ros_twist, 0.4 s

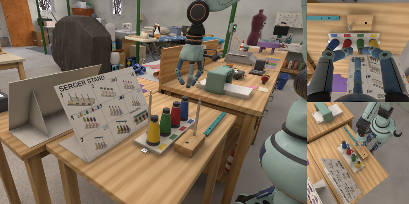R 372 158 274, 1 0 -100, 45 89 1, 27, tips 0 -22 146, 18 10 146, -19 10 146. Camera 38 811 505, 55 -73 -41, -78 -62 5

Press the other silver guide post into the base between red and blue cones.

twist: {linear: {x: -0.105, y: -0.059, z: -0.054}, angular: {x: 0.01, y: 0.00, z: 0.00}}
gripper: {position: 0.027}
thumb: {thumb_x: 0.000, thumb_y: 0.000, thumb_z: 0.000}
index: {index_x: 0.000, index_y: 0.000, index_z: 0.000}
middle: {middle_x: 0.000, middle_y: 0.000, middle_z: 0.000}
